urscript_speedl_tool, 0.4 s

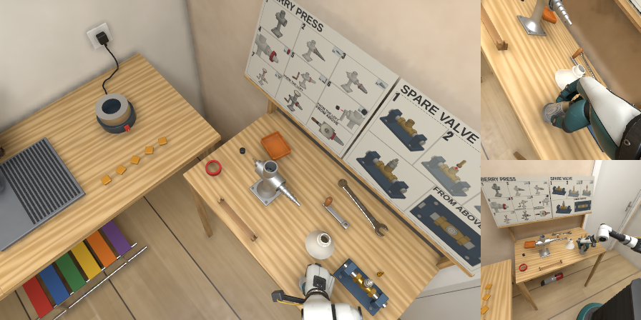R 198 1064 133, 0 100 0, 33 0 94, 28, tips 15 25 125, 21 66 125, 4 68 125, -13 59 121, -28 66 109. Base. Camera 1968, 0 89 46, 100 0 0

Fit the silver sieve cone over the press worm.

speedl(in_tool([0.001, 0.053, -0.081, 0.19, 0.33, 0.43]), a=5)
rq_move(240)
set_thumb([0.001, 0.027, -0.006])
set_index([0.000, -0.002, -0.003])
set_middle([-0.001, -0.013, -0.002])
set_ring([0.000, 0.013, 0.002])
set_little([0.000, 0.000, 0.000])
set_base([0.000, 0.000, 0.000])
